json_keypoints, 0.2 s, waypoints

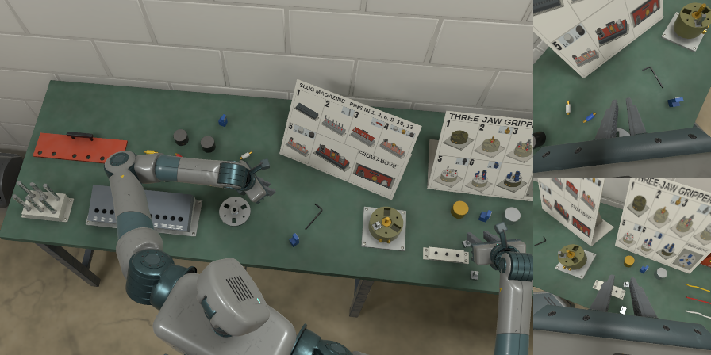R 632 -464 221, 49 32 -81, 54 -84 0, 36. L 534 170 122, 36 -21 -91, -51 -86 0, 19. Base. Camera -92 -251 1846, 35 23 -91, 46 -88 -5
{"right": {"points": [573.8, -502.2, 319.0, 617.3, -440.9, 221.4, 647.6, -487.7, 221.5]}, "left": {"points": [490.2, 195.3, 230.7, 524.0, 152.6, 122.0, 543.9, 186.5, 122.0]}, "base": [0.0, 0.0, 0.000]}

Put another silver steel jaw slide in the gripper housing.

{"right": {"points": [631.3, -502.1, 243.5, 658.5, -447.8, 136.3, 691.6, -492.6, 136.5]}, "left": {"points": [489.2, 197.3, 230.2, 522.5, 154.7, 121.2, 542.5, 188.5, 121.2]}, "base": [0.1, 0.2, -0.001]}
